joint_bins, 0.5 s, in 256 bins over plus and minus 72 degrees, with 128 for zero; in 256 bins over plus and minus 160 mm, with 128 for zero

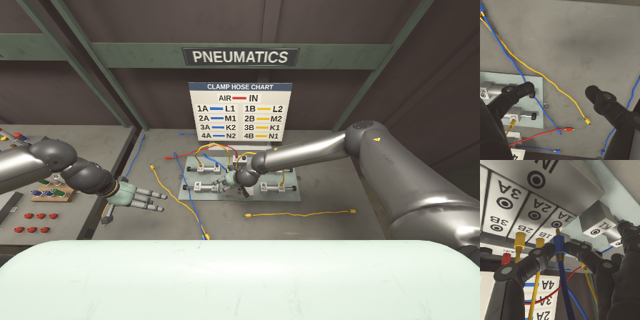R joints 71 19 -116 101 -29 -39 24, 475 55 100, 38 35 -85, -64 77 3, 8, tips 0 -14 143, 23 78 145, 0 11 146, -23 77 145. L joints 88 88 -110 131 -71 -11 39, 311 390 210, -1 -6 -100, 2 100 -6, 64, tips 0 42 140, 23 -103 129, 0 -40 142, -23 -103 129. Torso joints 924. Base. Head 0 57. Camera 124 2 817, 54 0 -84, 0 -100 0

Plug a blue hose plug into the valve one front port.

127 127 129 125 126 132 128 0 128 128 128 128 128 128 128 128 128 128 128 128 128 128 128 128 128 128 128 130 128 128 128 128 128 128 128 128 128 128 128 128 128 128 128 128 128 128
